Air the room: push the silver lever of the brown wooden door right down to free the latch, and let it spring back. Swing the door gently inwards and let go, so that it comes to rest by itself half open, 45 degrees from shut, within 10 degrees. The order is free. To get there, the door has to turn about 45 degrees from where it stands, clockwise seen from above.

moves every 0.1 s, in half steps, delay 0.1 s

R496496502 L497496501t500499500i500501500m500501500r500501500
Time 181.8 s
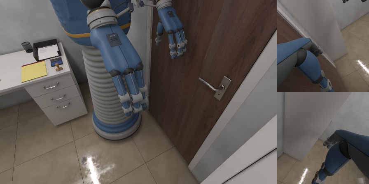C545 R489592346500600500546500411154t526483696i537667699m507668700r478668694e417432391 L541610455500600500454500589154t526517696i537333699m507332700r478331694e554446455

R487498502 L505508480499496497500t500491502i500509501m500509500r500509500
R474496501 L519526446498490496500t500489502i500512501m500512500r500512500
R456498499 L527534418498482492500t500484501i500514500m500512500r500512500
R440496499499500497500 L527528406496476491500t500488500i500512500m500512500r500512500
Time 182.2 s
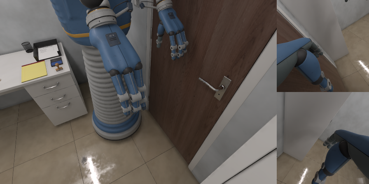C545 R488592346500600500546500411154t526483696i537667699m507668700r478668694e416431391 L543613451501600499451501587138t527508698i537344700m507342700r478342694e553447455

R433498499499498497500 L519510411494474487500t500491499i500512500m500512500r500512500
R427496500 L516498421493472484500t500489500i500513500m500512500r500512500
R428498503 L513490428493470484500t500488500i500512500m500512500r500512500
R430498504 L513486436494468482500t500488500i500512500m500512500r500512500
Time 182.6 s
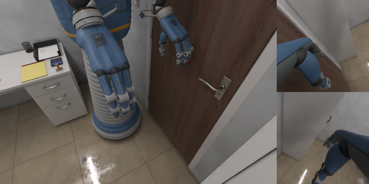C545 R478592346501600499547498412154t526483696i537667698m507668700r478668694e406431386 L547615436507600498439506579108t527493698i537361700m507357700r478357694e545448449

R431498502500500500500 L513484440494468482500t500490500i500512500m500512500r500512500
R432498501500500500500 L515482444493466481500t500490500i500505500m500512500r500512500
R432498501 L514482446491466480500t500490500i500505500m500505500r500505500
R432498501501498498500e436508478 L515480448491464480500t500498500i500504500m500505500r500505500
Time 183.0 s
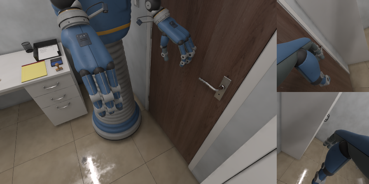C545 R468592346502600498547497412154t526483696i537667698m507668700r478668694e396431383 L551614427516599498426514566081t527479698i537373700m507373700r478372694e533447444

R432498501e435508479 L517480452491464480500t500498500e454516479
R432496501e433510480 L519480453491462480500i500501500m500501500e485522486
R432496501 L523482458491462480500t500490499i500504499m500503499e497530489
R435496503500500500500 L527484460491460480500t500498500i500502500m500501500e494536487
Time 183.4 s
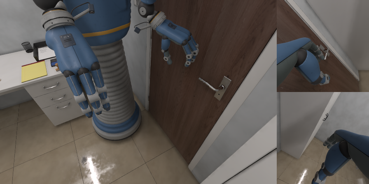C545 R457592345503600498548497412154t526483696i537667698m507668700r478668694e384431379 L554611418527596498416525549074t527476698i537376700m507375700r478375694e524449441

R435496503 L530486462489460479500t500493500i500504500m500503500e483540482
R434496504 L530484462489460479500t500503500i500498500m500499500e492548483
R433496502500500500500 L534484464488460477500e511558486
R432498503 L534486467488462477500i500497500m500499500e522566487
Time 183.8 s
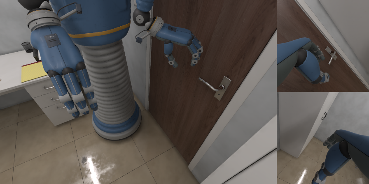C545 R446591345504600497548496412154t526483696i537667698m507668700r478668694e372431378 L559608412538592501411537527068t527471698i537378699m507377699r478375694e522454438

R435498503500498500500 L540490468487462478500
R433498502 L544492470486462477500
R435496503500498500500 L548492471486462477500
R433496502 L548492471486462477500
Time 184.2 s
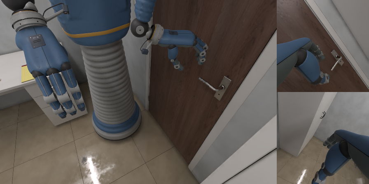C545 R436592345504600497549495413154t526483696i537667698m507668700r478668694e361432377 L566606406549587505413549504072t527474698i537376699m507376699r478375694e525463436

R434496504500500500500 L550492472483464478500
R435496503500500500500 L550494472483466478500
R438496502 L551496475483468478500
R438496502500500500500 L551496475485470479500
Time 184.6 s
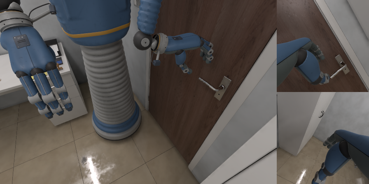C545 R426591345505600497549495413154t526483696i537667698m507668700r478668694e349433378 L574605401558581510421559482072t527474698i537376699m507376699r478375694e524473434

R442498502 L550496476484472481500
R445496502 L547496480484474483500
R454496502500500500500 L541498483486480484500
R463496503 L533498488488484488500
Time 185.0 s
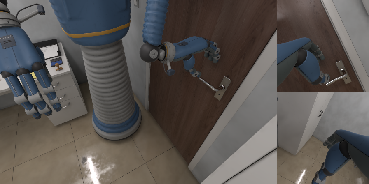C545 R416591344506600497549494413154t526483696i537667698m507668700r478668694e338433380 L582605397564575514432565464072t527474698i537376699m507376699r478375694e523484434

R475496503 L523498493492490490500
hold
L508498502
hold
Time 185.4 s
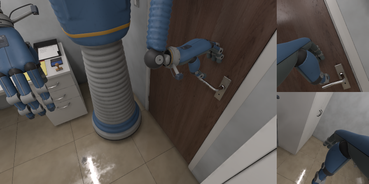C545 R412591344506600497550494413154t526483696i537667698m507668700r478668694e332434382 L586605396567573516438566458072t527474698i537376699m507376699r478375694e524491434

hold
hold
L500496504
hold
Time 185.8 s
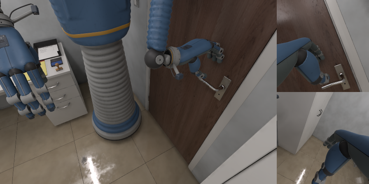C545 R412591344506600497549495413154t526483696i537667698m507668700r478668694e333433382 L586605396567573515438566458072t527474698i537376699m507376699r478375694e524491434

R500494504
hold
R500492507
R501494505
hold
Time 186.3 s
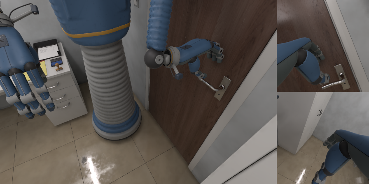C545 R412591344506600497549495413154t526483696i537667698m507668700r478668694e333433382 L586605396567573515438566458072t527474698i537376699m507376699r478375694e524491434

hold
hold
R501498503
R500500504e503512495
R500502504e503516495
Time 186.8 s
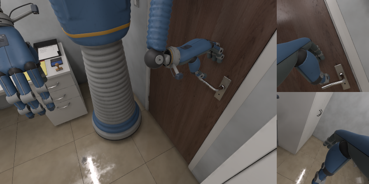C545 R412591345506600497549495413154t526483696i537667698m507668700r478668694e333433382 L586605396567573515438566458072t527474698i537376699m507376699r478375694e524491434

R500506504e503518495
R501508503e506520494
R501512503e509522494 L501496503e498514499
R501516503e509524494 Le498516499
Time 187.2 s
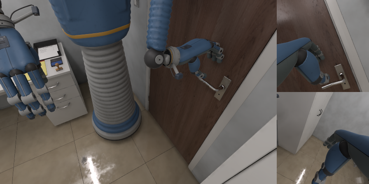C545 R412592345506600497549495413154t526483696i537667698m507668700r478668694e332434382 L586605396567573515438566458072t527474698i537376699m507376699r478375694e524491434

R502520504e510528495
R502522504e510530495 Le499516502
R501524505e510534495 Le499516502
R500526504e508536495 Le499516502
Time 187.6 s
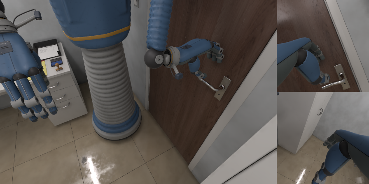C545 R412596345506600497549495413154t526483696i537667698m507668700r478668694e332438382 L586605396567573515438566458072t527474698i537376699m507376699r478375694e524491434

R500530504e508540495 Le498516499
R501534503e509544494 Le499518502
R501538503e509546494 L501496503e499518502
R501540503e509548494 Le501518503
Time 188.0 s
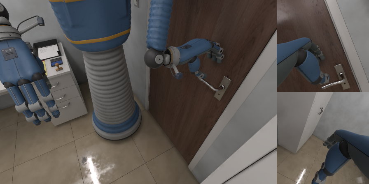C545 R412601345506600497549495413154t526483696i537667698m507668700r478668694e332443382 L586605396567573515438566458072t527474698i537376699m507376699r478375694e524491434

R501542503e509550494 Le501520503
R500544504e508554495 Le501520503
R500546504e508556495 Le498520503
R500548504e508558495 Le500522504
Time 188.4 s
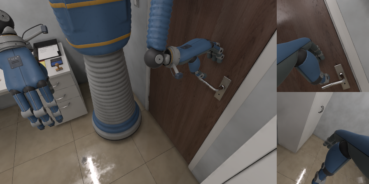C545 R412609345506600497549495413154t526483696i537667698m507668700r478668694e332450382 L586604395567573515438566458072t527474698i537376699m507376699r478375694e525491435

R501550503e509560494 Le500522504
R501552503e509560494 Le500522504
R501554503e510562492 Le500524507
R501556503e510564492 Le500524507
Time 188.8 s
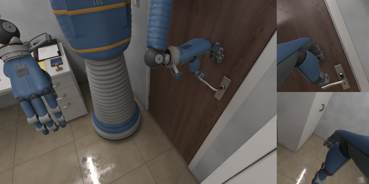C545 R412617345506600497549495413154t526483696i537667698m507668700r478668694e332459382 L586604395567573515438566458072t527474698i537376699m507376699r478375694e525492436

R501558503e508566491 Le498524508
R501558503e508568491 Le498524508
R501558505e507568492 Le499526506
R500558504e507568492 Le499526509
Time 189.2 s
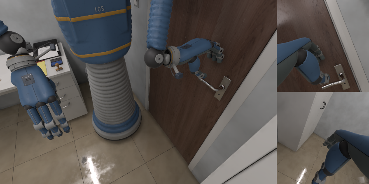C545 R412627344506600497549495413154t526483696i537667698m507668700r478668694e332468382 L586604395567573515438566458072t527474698i537376699m507376699r478375694e525493438

R501554505e506564494 Le499528509
R501554503e506564494 Le499528509
R501552503e508562495 Le495526509
R501552503e508562495 Le495528509
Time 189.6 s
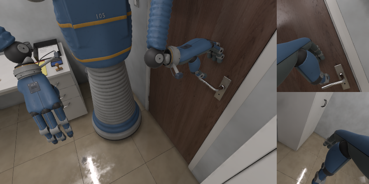C545 R412636345506600497549495413154t526483696i537667698m507668700r478668694e332478382 L586604395567573515438566458072t527474698i537376699m507376699r478375694e525494440

R501554503e509562494 Le497528510
R501552503e508562495 Le499530509
R501550503e508560495 Le498530511
R501550503e508560495 Le495530511
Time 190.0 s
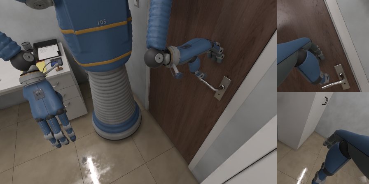C545 R412647345506600497549495413154t526483696i537667698m507668700r478668694e332489381 L586604395567573515438566458072t527474698i537376699m507376699r478375694e525497443

R501552503e508562495 Le495530511
R500554504e508562495 L501498505e495530511
R501554503e508564495 Le497532512
R501554503e508564495 Le497532512
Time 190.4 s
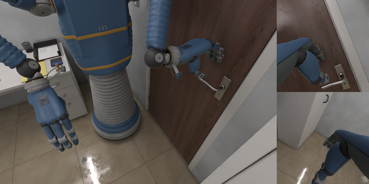C545 R412654345506600497549495413154t526483696i537667698m507668700r478668694e332495382 L586604396567573515438566458072t527474698i537376699m507376699r478375694e524499445

R501554503e508562495 Le497534512
R501554503e508562495 Le495534511
R501554503e508562495 Le495534511
R501552503e506562494 Le495534511
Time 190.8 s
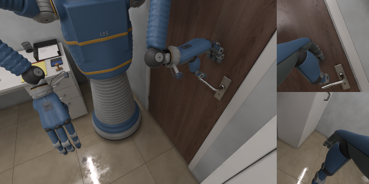C545 R412663345506600497549495413154t526483696i537667698m507668700r478668694e333505382 L586604396567573515438566458072t527474698i537376699m507376699r478375694e524501449

R501552503e506560494 Le495534511
R501550503e505558496 Le495536511
R501548503e507558497 Le495536511
R501544503e505554499 Le495538511
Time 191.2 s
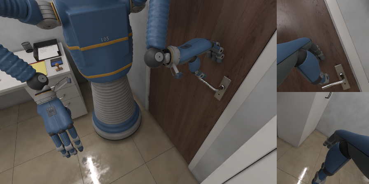C545 R412672345506600497550495413154t526483696i537667698m507668700r478668694e332513381 L586604396567573515438566458072t527474698i537376699m507376699r478375694e523505452

R501542503e507552500 Le495536511
R500540504e507550500 Le494538510
R500538504e507548500 Le495536509
R501536503e507544497 L501498503500500500500e496534507
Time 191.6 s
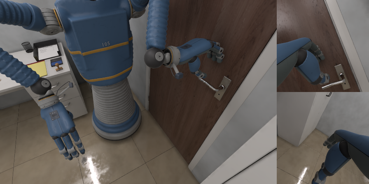C545 R412679345506600497550495413154t526483696i537667698m507668700r478668694e332521382 L586604396567573515438566458072t527474698i537376699m507376699r478375694e523508455

R501532503e508540495 Le495530504
R501530503e509538494 Le496528502
R501526503e508534495 L502500504e497528501
R499524502e506532494 Le498528499
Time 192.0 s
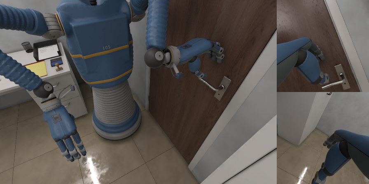C545 R412685345506600497549495413154t526483696i537667698m507668700r478668694e332527382 L586604396567573515438566458072t527474698i537376699m507376699r478375694e522511458

R499520502e506530494 Le498526499
R499518502e506526494
R501514503e508522495
R501512503 L500500504
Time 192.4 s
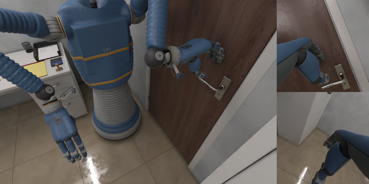C545 R412689345506600497549495413154t526483696i537667698m507668700r478668694e332531382 L586604396567573515438566458072t527474698i537376699m507376699r478375694e522513459

hold
R501504503
hold
hold
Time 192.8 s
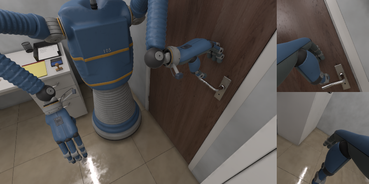C545 R412690345506600497549495413154t526483696i537667698m507668700r478668694e332533382 L586604396567573515438566458072t527474698i537376699m507376699r478375694e521514460

hold
hold
R501498503e507508497 L501500503e501516491
R501506503e507516497 L501508503e501526491
R501522503e507530497 L501522503e501540491
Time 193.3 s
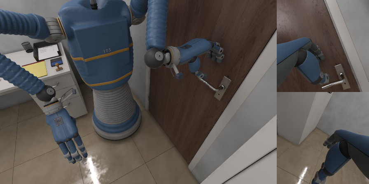C545 R412691345506600497549494413154t526483696i537667698m507668700r478668694e332533382 L586605396567573515438566458072t527474698i537376699m507376699r478375694e521514460

R501540503e508548495 L501542503e500556488
R501558503e508566491 L502560504e501568487
R501566503e506572490 L501568503e500574484
R501562503e505570491 L502562504e501574487
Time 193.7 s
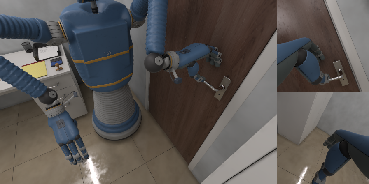C545 R412698345506600497549495413154t526483696i537667698m507668700r478668694e333539382 L586612396567573515438566458072t527474698i537376699m507376699r478375694e521520460

R499558502e504566493 L501558503e500572488
R499552502e505562496 L500554504e501570491
R501552503e505562496 L500554504e501570491
R502554501e505564496 L501556503e501570491
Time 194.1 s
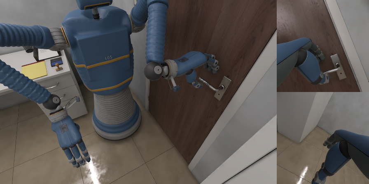C545 R412708345506600497549495413154t526483696i537667698m507668700r478668694e333549381 L586621396567573515438566458072t527474698i537376699m507376699r478375694e521529459

R502548501e505558499 L501550503e500568493
R501536503e506544501 L501538503e500558496
Le500538496
hold
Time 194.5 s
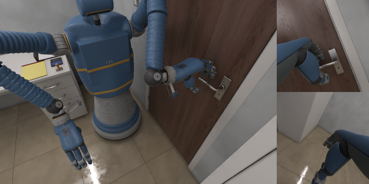C545 R412715345506600497549495413154t526483696i537667698m507668700r478668694e332557382 L586630395567573515438566458072t527474698i537376699m507376699r478375694e521538459

hold
L502498504
hold
R500498500
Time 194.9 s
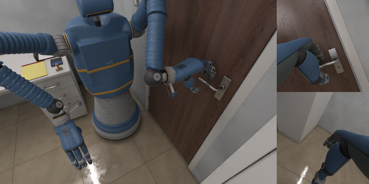C545 R412716345506600497549494413154t526483696i537667698m507668700r478668694e332558382 L586630396567573515438566458072t527474698i537376699m507376699r478375694e521539460

L501500503
L504514505e489516484
L509536508e477520477
L511560509499500502500e478532468
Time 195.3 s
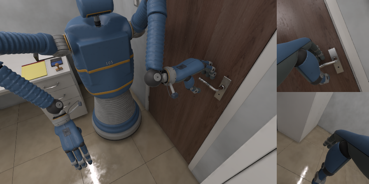C545 R412716345506600497549495413154t526483696i537667698m507668700r478668694e332558382 L586631396567573515438566458072t527474698i537376699m507376699r478375694e521540460

L511578509
L508584507
L506584506498500499500
L505580503497500498500
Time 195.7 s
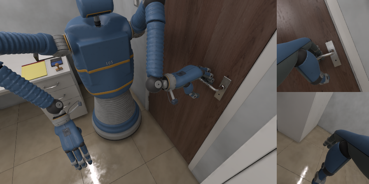C545 R412716345506600497549494413154t526483696i537667698m507668700r478668694e332558382 L588643396567573515437566458072t527474698i537376699m507376699r478375694e519544456

L504574498495500497500
L504574493494500499500
L507578488494502499500
L510576483494502499500i500505501m500498501
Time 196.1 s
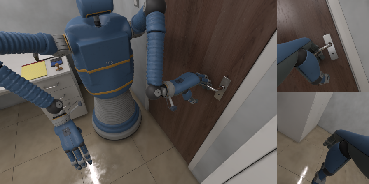C545 R412716345506600497549494413154t526483696i537667698m507668700r478668694e332558382 L588654396568572513439566455073t527474698i537372699m507377699r478375694e520552450

L510570483494502499500i500507501
L509556485i500508501
L507544488i500511500m499497500
L500536488500506504500i501513500
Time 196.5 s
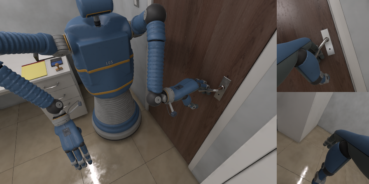C545 R412716345506600497549494413154t526483696i537667698m507668700r478668694e333558382 L590661394570570511442566452075t527474698i536369700m507378700r478375694e520560446

L492536486i501515500e510530487
L479534485505508508500i501517500m500497501e505526489
R502498501 L465534481507510507500i501519500m500497501
L450530479509514508500i502520500
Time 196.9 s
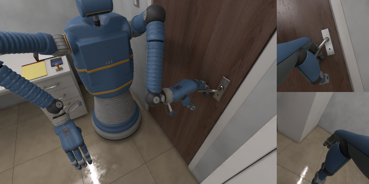C545 R412716345506600497549494413154t526483696i537667698m507668700r478668694e333559382 L588661392571570508441564451076t527474698i536368699m507377699r478375694e521560446

L436524478509516508500i502521500
L419512479511518509500i501523500
L407496483514520511500i501523500
L396476490518522513500i501522499
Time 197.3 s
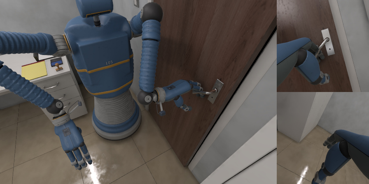C545 R412716345506600497549495413154t526483696i537667698m507668700r478668694e333559382 L577661389570571503437564455072t527474698i537374700m507379699r478375694e517559446

L392456497519522514500m500493501
L391436499521520515500m499490502
L391420499521518515500i500507499m499487502
L392420497521518515500i500504500m499485502
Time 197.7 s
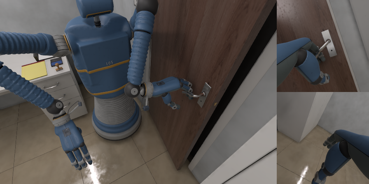C545 R412716345506600497549495413154t526483696i537667698m507668700r478668694e333558382 L560655388565576500428561467063t527474698i537386699m507383699r478375694e510550450

L391432495521518515500i500502500m500485502
L392448497521518515500i500501500m500485501
L391460499519518514500i501500500m500485501
L391468502517518515500i500499500m500487501
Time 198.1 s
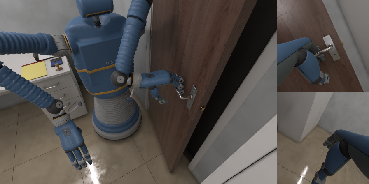C545 R412716345506600497549495413154t526483696i537667698m507668700r478668694e333558382 L543646387557582502420556479068t527474698i537384700m507377699r478375694e506540456

L390474503512518514500i500498500
L391480506509518512500i499499500m500495501
L390486508506518513500i500499500m500498501
L392490509504516512500i500499499m500502500
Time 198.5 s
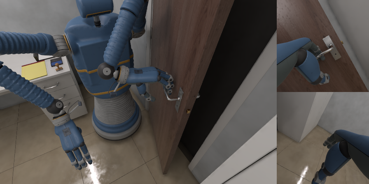C545 R412716345506600497550495413154t526483696i537667698m507668700r478668694e333558382 L525642387551586503415551491075t527474698i537380700m507367701r478375694e501536459

L392492512502516513500i500498500m500505500
L396496514501516510500m500508499
L396496516501516510500i499498500m500507499
L397496519500518507500
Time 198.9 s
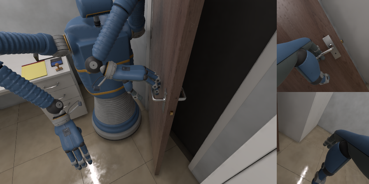C545 R412716345506600497549495413154t526483696i537667698m507668700r478668694e333558382 L508642388547588499412547499073t527474698i538377700m507373700r478375694e496533461

L398494522500518507500
L398476525500518504500e453486516
L401450528501518503500t500503500i500498500m500498500r500497500
L402422530501516503500i500497500
